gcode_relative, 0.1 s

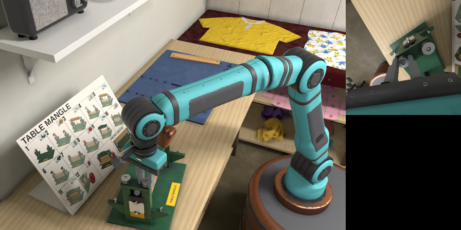R 573 618 203, 0 0 -100, 97 -23 0, 23. Base. Camera 299 1205 934, 25 -75 -61, -94 -33 1

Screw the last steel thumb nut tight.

G91 G1 X-0.1 Y0.0 Z0.0 A0.1 B-0.4 C4.3 S13.2
